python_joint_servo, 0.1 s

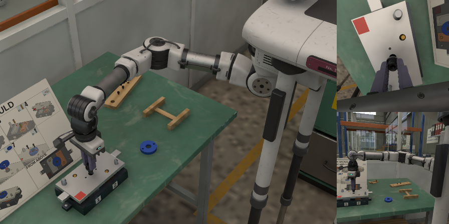R joints -19 95 -89 81 -86 91 14, 540 513 907, 2 1 -100, 100 -6 2, 17. Torso joints 605. Base. Camera -254 1119 1935, 48 -60 -64, -78 -62 0
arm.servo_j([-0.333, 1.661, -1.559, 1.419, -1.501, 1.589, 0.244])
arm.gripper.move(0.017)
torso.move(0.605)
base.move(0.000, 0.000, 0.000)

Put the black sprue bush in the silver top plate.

arm.servo_j([-0.330, 1.655, -1.555, 1.420, -1.508, 1.593, 0.244])
arm.gripper.move(0.000)
torso.move(0.602)
